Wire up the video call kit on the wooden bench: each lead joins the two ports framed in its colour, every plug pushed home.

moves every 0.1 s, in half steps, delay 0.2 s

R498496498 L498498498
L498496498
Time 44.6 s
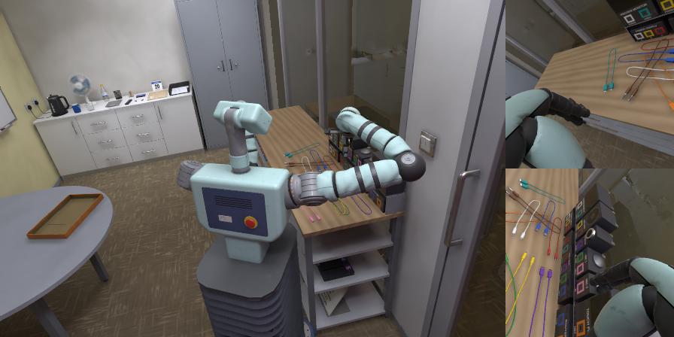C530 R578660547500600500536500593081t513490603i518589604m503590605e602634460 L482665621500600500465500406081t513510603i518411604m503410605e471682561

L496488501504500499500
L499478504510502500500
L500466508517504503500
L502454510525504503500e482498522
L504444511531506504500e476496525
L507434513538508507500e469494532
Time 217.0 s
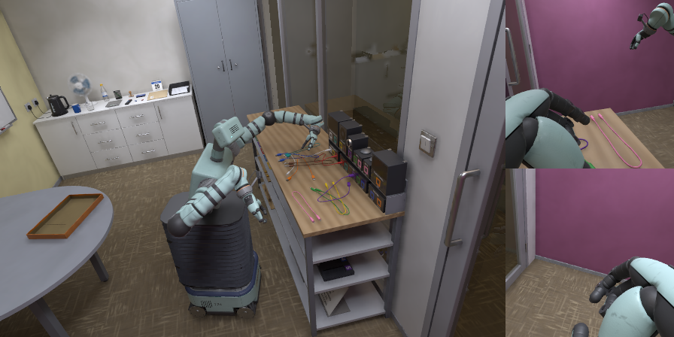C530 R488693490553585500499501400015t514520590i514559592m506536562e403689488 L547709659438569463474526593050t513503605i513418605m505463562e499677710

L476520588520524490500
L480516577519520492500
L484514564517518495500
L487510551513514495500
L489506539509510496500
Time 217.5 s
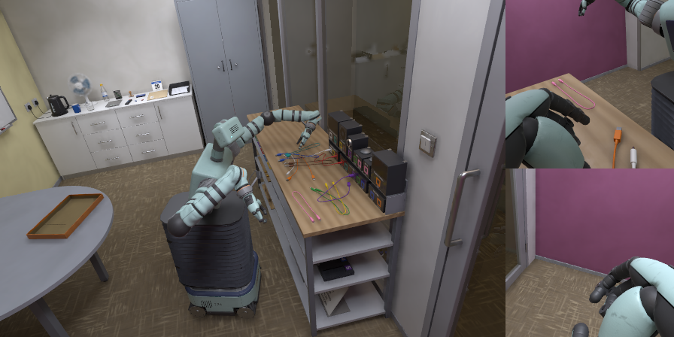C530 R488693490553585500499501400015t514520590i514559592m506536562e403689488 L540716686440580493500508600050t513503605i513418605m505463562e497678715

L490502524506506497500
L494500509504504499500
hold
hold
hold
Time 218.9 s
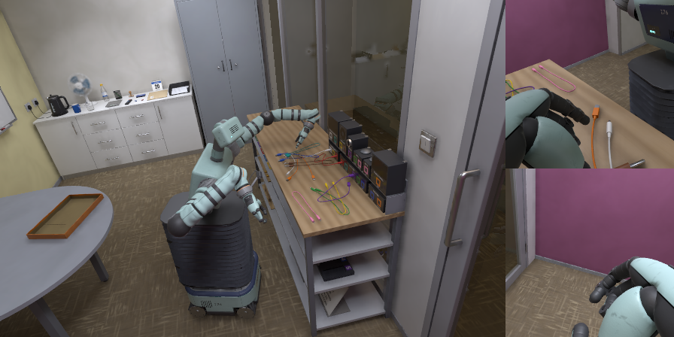C530 R488693490553585500499501400015t514520590i514559592m506536562e403689488 L538718695442581505508500600050t513503605i513418605m505463562e496678716

L498588500
L498604500
L498596500498500498500
L498556500
L496516501
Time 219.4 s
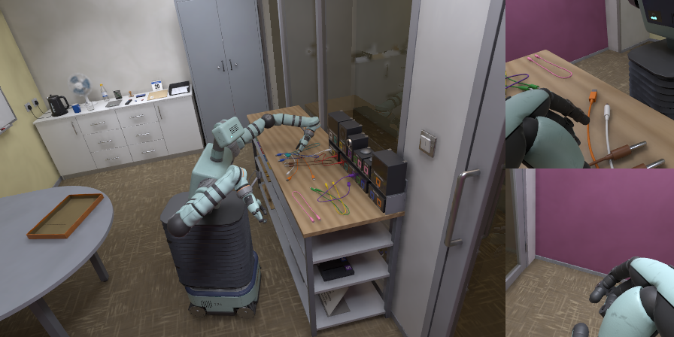C530 R488693490553585500499501400015t514520590i514559592m506536562e403689488 L539734695442581505508500600050t513503605i513418605m505463562e497685717

hold
hold
hold
hold
L500496500
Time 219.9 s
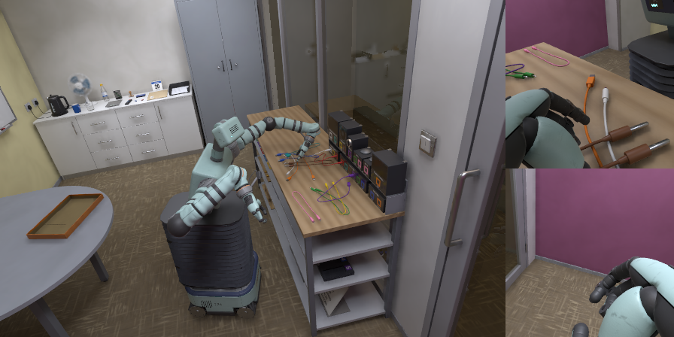C530 R488693490553585500499501400015t514520590i514559592m506536562e403689488 L538742695442581504508501600050t513503605i513418605m505463562e498689717

hold
hold
hold
L483502509508502499500t500497497i500505494
L468508516514502499500t500494496i500505497
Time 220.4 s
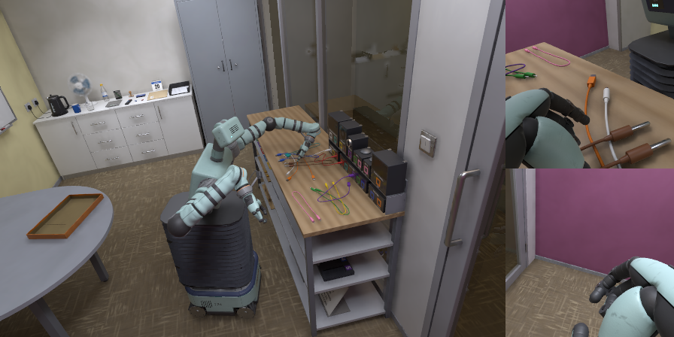C530 R488693490553585500499501400015t514520590i514559592m506536562e403689488 L539742695442581504508501600050t513503605i513418605m505463562e498689717

L459512522518504499500t500488500i500511501m500500499
L458516524518504499500t500500498i500500498m500500501e482468512
L469520518514502497500t500497499i500503500m500501500e497466494
L481522510508502499500t501484498i501515497m500500498e504482489
L491520506t500503498i500497498m500499500e510498490
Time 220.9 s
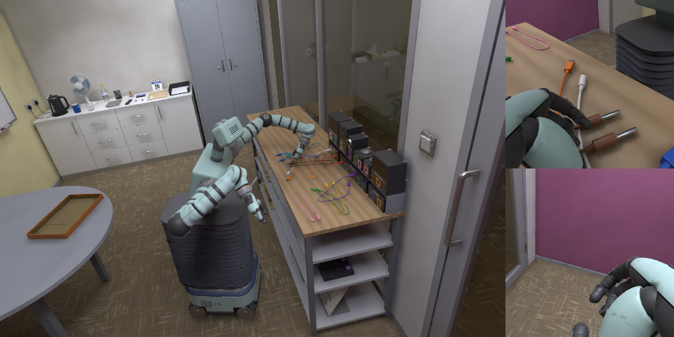C530 R488693490553585500499500400015t514520590i514559592m506536562e403689488 L530746700443581517511487599038t513496602i513427602m505463562e493683722

L495516507t500498500i500501500m500499500e511506492
L500508510i500498500m500500499
L501500514t500496499i501504499m500500497
L498498513t500497499i500504499
L498498509t500497499i500504499m500500498
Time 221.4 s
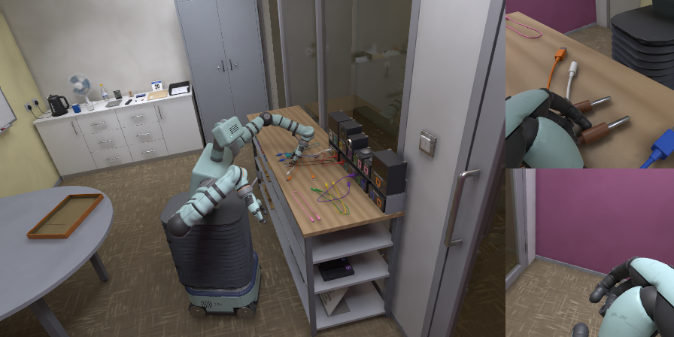C530 R488693490552585500499501400015t514520590i514559592m506536562e403688488 L529750703444580519512485598031t513490602i513431602m505463561e494681720

Lt500497500i500503500m500500498
Lt500509499i500491499m500500503
L498498500t500501502i500501499m500500502
Lt501488500i501512496m500500499
Lt502482498i502518495
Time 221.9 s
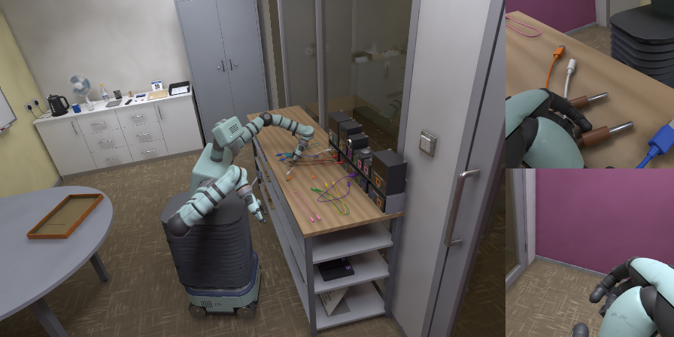C530 R488693490553585500499501400015t514520590i514559592m506536562e403688488 L529751704444580519512485598031t513491601i513431600m505463560e494682721

Lt501487498i501510497
Lt499519499i499486497m500500504
L496496499498500500500t498518495i498488496
Lt499511491i500497495
L498498498496500501500t499504493i499498497m500500501
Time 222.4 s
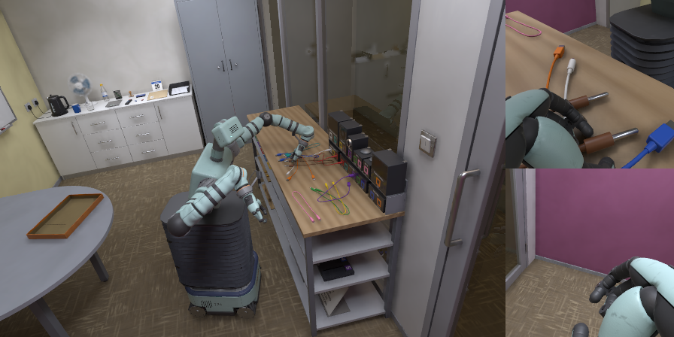C530 R488693490553585500499501400015t514520590i514559592m506536562e403688488 L529751704444580519512485598023t514486601i514438595m505463560e494682721

L497498496t500499494i500502499
L495498497496500499500t500497497i501505500
L495498497494502499500t500495498i500505500
L496500499t500496499i500505500
L497500496496500501500t501495499i501505500
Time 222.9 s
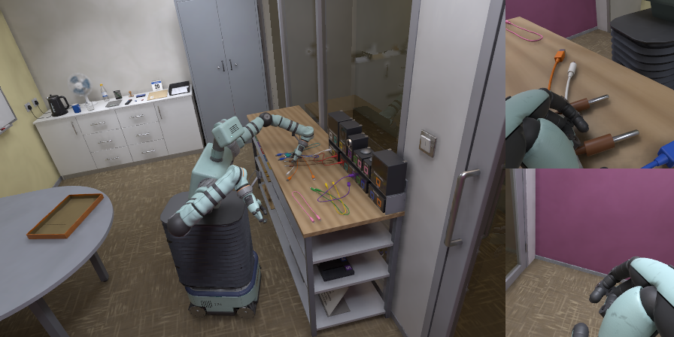C530 R488693490553585500499501400015t514520590i514559592m506536562e403688488 L529751703444581516512489599026t513490591i514439591m505463562e493682721

L497502496494500501500t501495500i501505500
L495502497494502501500i501505500
L495502497494502501500t500496500i500505500
L495504495494500501500t500495500i500505500
L495504495494500501500t500495500i500505500
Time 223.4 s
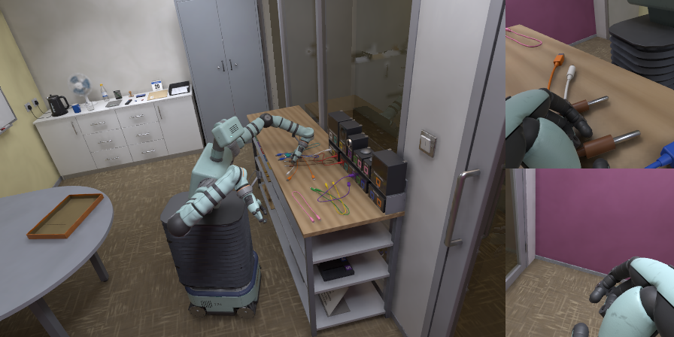C530 R488693490553585500499501400015t514520590i514559592m506536562e403688488 L529752702443581513513494599016t514483591i515446592m505463562e494684721

L495504497494502499500t501495500i501505500
L495504497494502499500t501495500i501505500
L495504497494500501500t501495500i501505500
Lt500498500i500503500
L498500498t500491496i501508495m500500499
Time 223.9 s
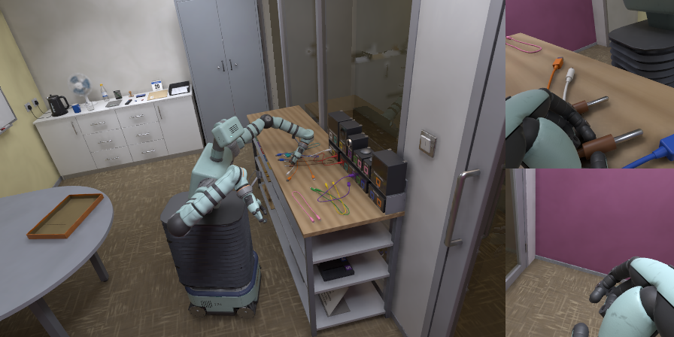C530 R488693490553585500499501400015t514520590i514559592m506536562e403688488 L528754701443582509514499599006t515477591i516453592m505463562e494686721

Lt501481490i503516488m500500497
Lt503475485i506521482
Li505521483m500500497
Lm500500497
Li505522482
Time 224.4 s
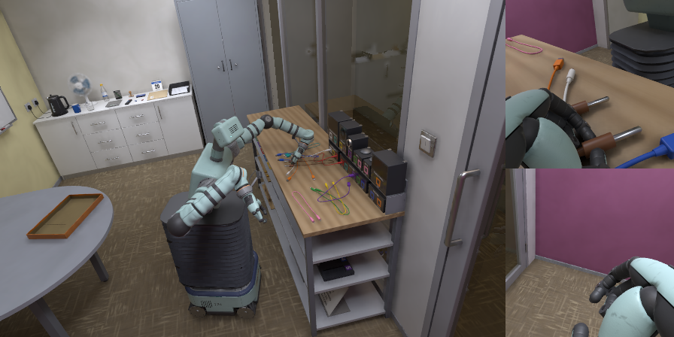C530 R488693490553585500499501400015t514520590i514559592m506536562e403688488 L528754701442581508514500599003t515475591i516454592m505463559e495686721

L498496500t502476484m500500497
L498488500
L501476504t503475484i506523481m500500498
L508462509i506524480m500500498
L514454512
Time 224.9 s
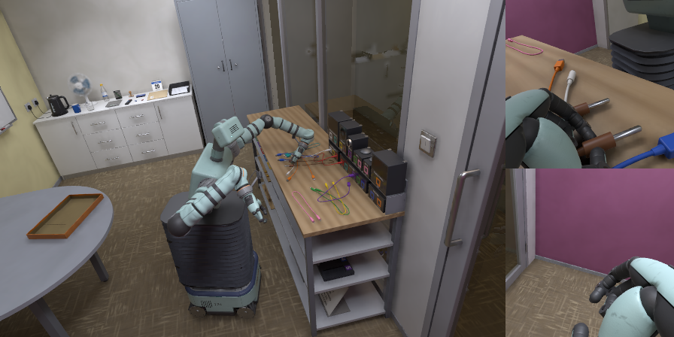C530 R488693490552585500499501400015t514520590i514559592m506536562e403688488 L528752701442581508514500599003t515474591i516454593m505463555e494686721

L515452513
L512460512t503475483m500499499
L505478505
hold
hold
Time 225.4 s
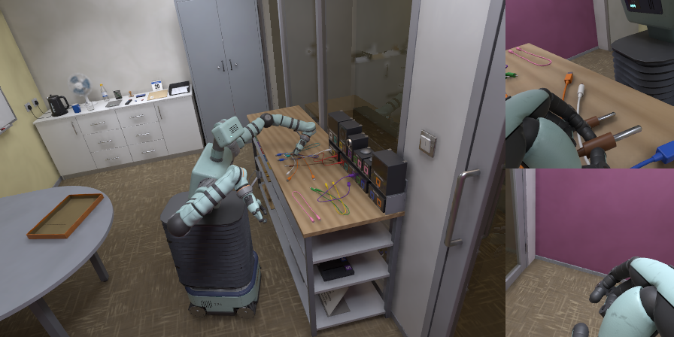C530 R488693490553585500499501400015t514520590i514559592m506536562e403688488 L532742704443581508514500599003t515474591i515454593m505463553e495683720

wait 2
L498468500
L498438500500498500500
L501434496494480499500e481486516
L503444493488460500500e475498531
L505466495486450501500
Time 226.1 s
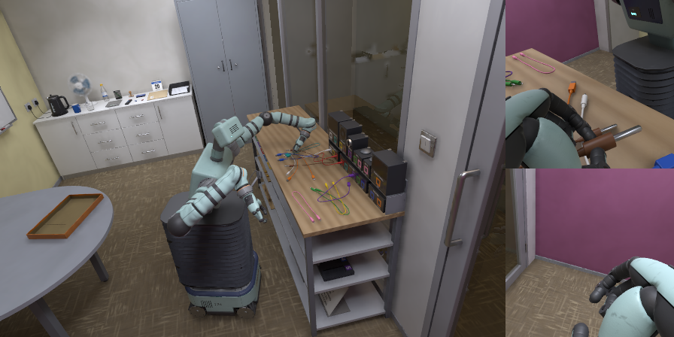C530 R488693490553585500499500400015t514520590i514559592m506536562e403688488 L533735704442581508514500599003t515474591i515454593m505462553e494681720

L507488495484446499500
L509496494484444501500
L507498495482444503500
L505498493481446508500
L505500493480450512500
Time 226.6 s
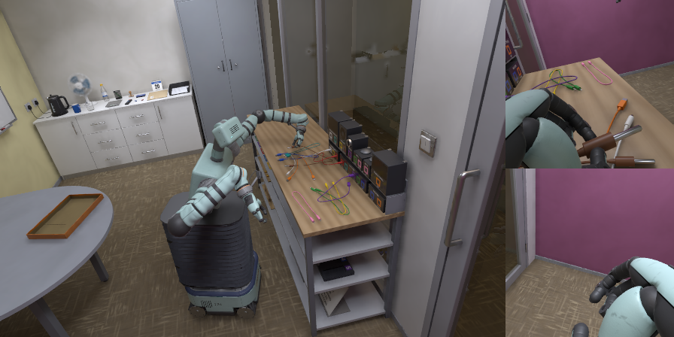C530 R488693490553585500499501400015t514520590i514559592m506536562e403689488 L535728701447580471468513594003t515474591i515454593m505462553e483680731

L505500495478452512500
L505500495476452511500
L505498493476452511500
L505498493478452512500
L505498493481454516500
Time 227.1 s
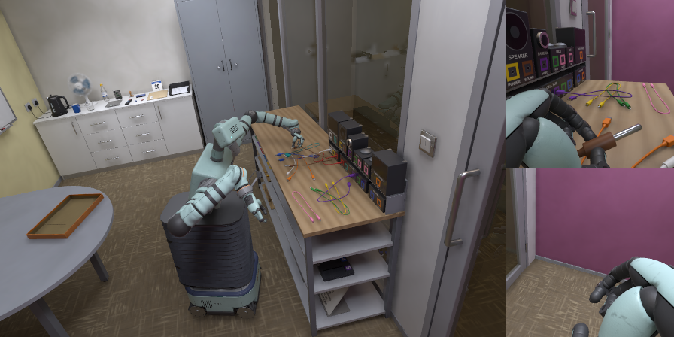C530 R488693490553585500499501400015t514520590i514559592m506536562e403689488 L538728698465563431424524560003t515474591i515454593m505462553e470682740

L507498493479456520500
L508498490478456523500
L508498490478456524500
L506498491479456526500
L508498488481454528500
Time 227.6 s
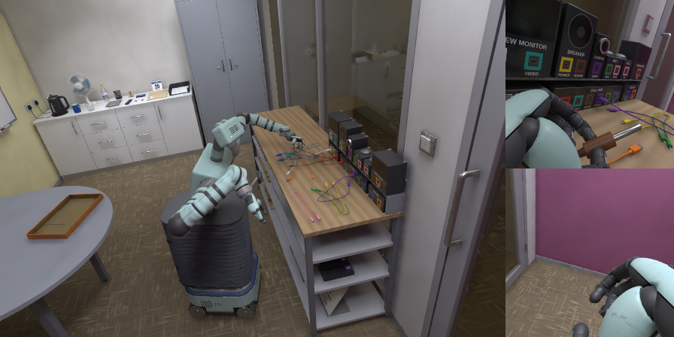C530 R488693490553585500499500400015t514520590i514559592m506536562e403689488 L541728695488545411404517522003t515474591i515454593m505462553e458685745

L510498486481454530500
L510496488482454532500
L510496488482454534500
L512496486484454534500
L512496486490454534500
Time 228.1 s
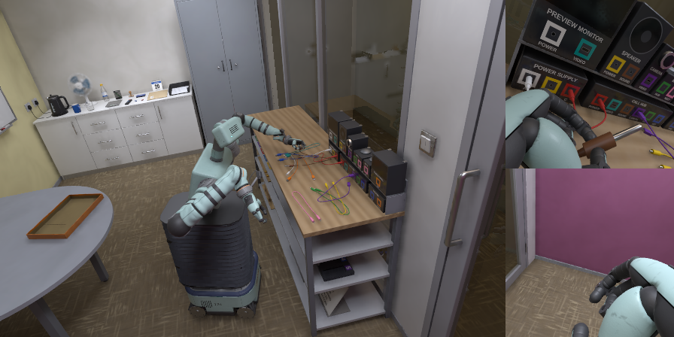C530 R488693490553585500499500400015t514520590i514559592m506536562e403689488 L546727691521527406405486474003t515474591i515454593m505462553e449686747

L512496486495456536500
L512498486500460533500
L512496486506462529500
L512496486511464528500
L512496488517466525500
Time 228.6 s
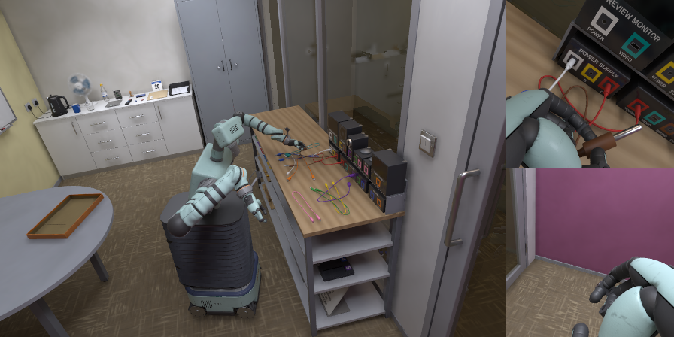C530 R488693490553585500499500400015t514520590i514559592m506536562e403689488 L550727688547531417429458444003t515474591i515454593m505462553e451684747

L510496488526470519500e562474472
L508496490536472518500
L508492490538472517500
L508496488538470519500
L510496488536464518500
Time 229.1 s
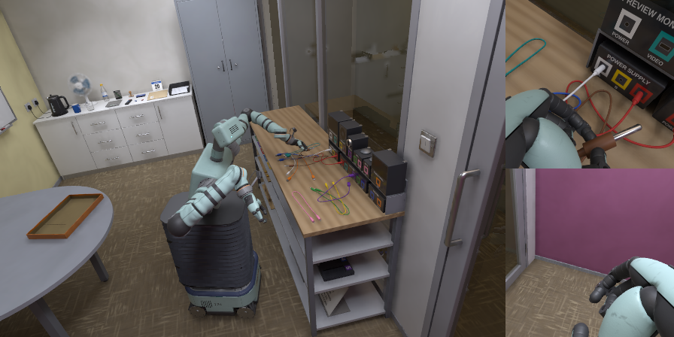C530 R488693490553585500499500400015t514520590i514559592m506536562e403689488 L553728685560556443459460418003t515474591i515454593m505462553e466679741

L510496488534458516500e583452411
L510496488534454516500e580452395
L510496490531454514500
L508496490524462510500
L505496493516474507500
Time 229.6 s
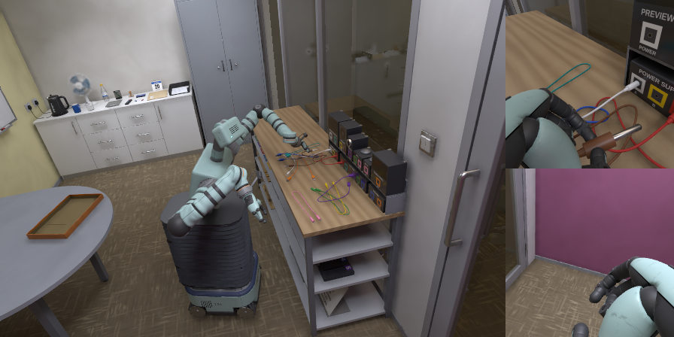C530 R488693490553585500498500400015t514520590i514559592m506536562e403689488 L556728683560580492501489401003t515474591i515454593m505462553e487667720

L500496498507486505500
hold
L499498504
hold
hold
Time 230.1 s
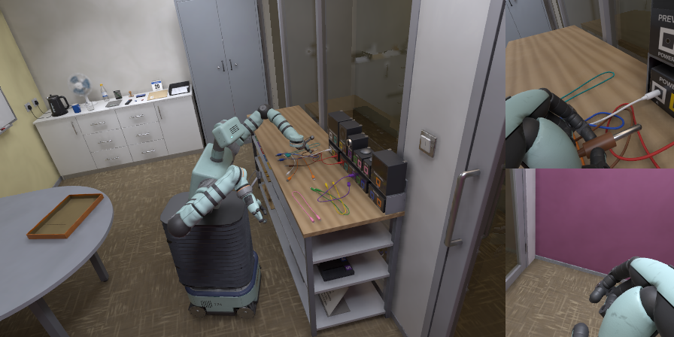C530 R488693490553585500499501400015t514520590i514559592m506536562e403689488 L557728682555583510518500402003t515474591i515454593m505462553e494664706

hold
L498498502
L499498504
hold
hold
hold
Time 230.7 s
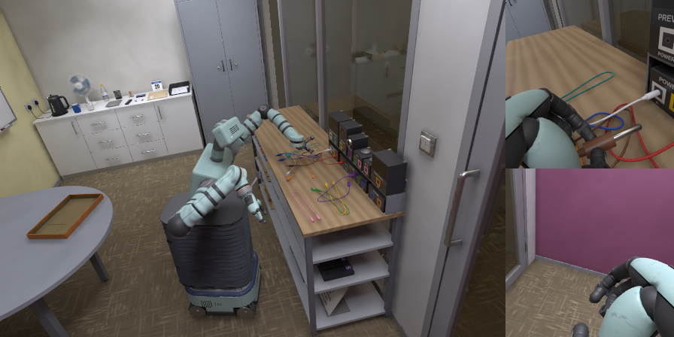C530 R488693489553585500499501400015t514520590i514559592m506536562e403689488 L558728682555583510518499402003t515474591i515454593m505462553e494664706

B502497500
B509490500
B518480500
B527470500
B533462500
R500502492 B537457500
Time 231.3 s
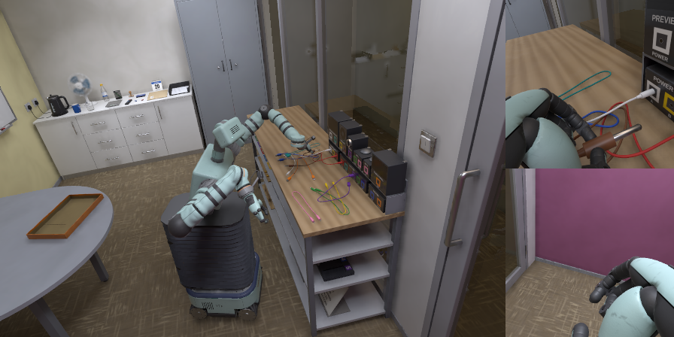C530 R490692488553585499499500400015t514520590i514559592m506536562e407689483 L559728680556582509518499402003t515474591i515454593m505462553e498664701

B539456500
B537458500
B533463500
L495496507500500500500 B527470500
B518479500
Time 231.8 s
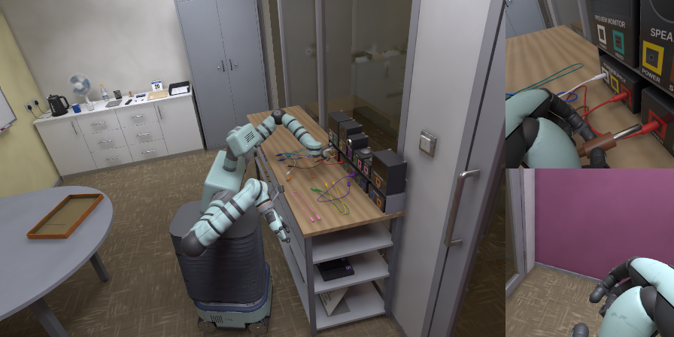C530 R509693459552585500499501400015t514520590i514559592m506536562e424689458 L579728652555583510518500402003t515474591i515454593m505462553e515664677

B509490500
hold
hold
L498500502
hold
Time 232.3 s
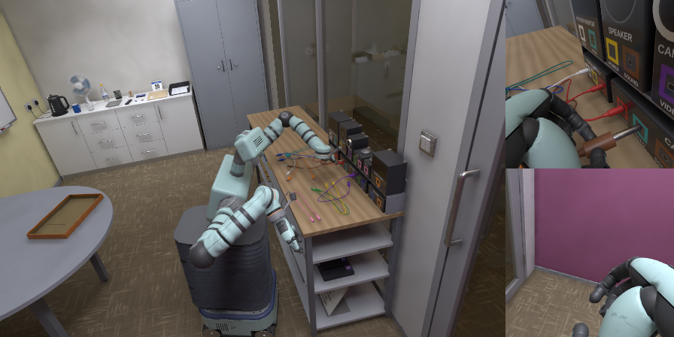C530 R516693449553585500499501400015t514520590i514559592m506536562e431689448 L586728642555583510518500402003t515474591i515454593m505462553e522664667

hold
hold
hold
L496520501
L500544498
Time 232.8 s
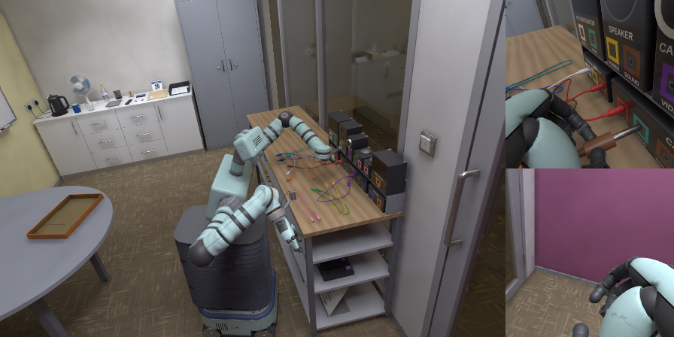C530 R516693449552585500499501400015t514520590i514559592m506536562e431689448 L586728642555583510518500402003t515474591i515454593m505462553e522664666

L504560497
L507564497
L516550499
L523530504
L522514506
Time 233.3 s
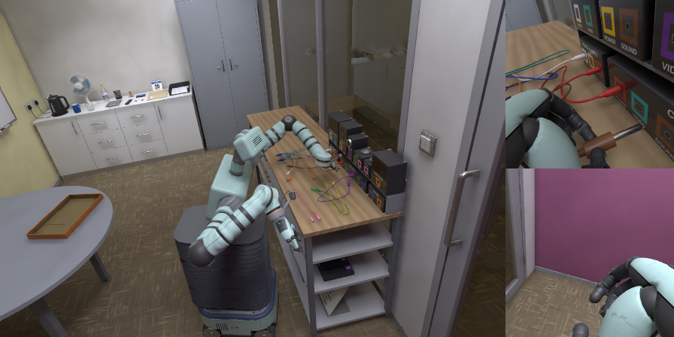C530 R516693449552585500499501400015t514520590i514559592m506536562e431689448 L587741641555583510518500402003t515474591i515454593m505462553e527671664

L513506506
L507500503
hold
hold
hold
